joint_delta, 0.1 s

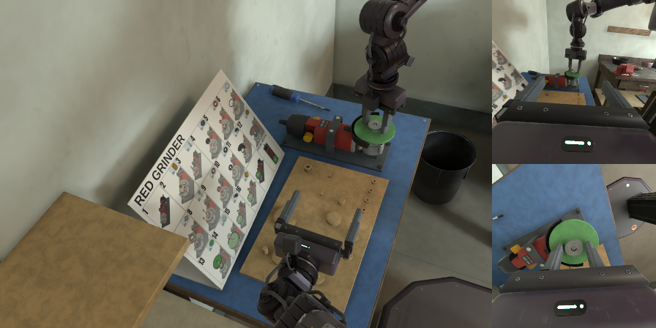R joints 79 51 -101 113 -74 -14 81, 392 -197 116, 0 0 -100, -94 35 0, 43. L joints 51 69 -95 96 3 64 -131, 406 148 211, -1 -100 0, -100 1 0, 110. Torso joints 844. Base. Camera 267 609 898, 36 -55 -75, -90 -42 -12

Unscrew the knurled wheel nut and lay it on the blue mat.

R494502506498498498786500 L499499500498501500499500 T501 B500500500
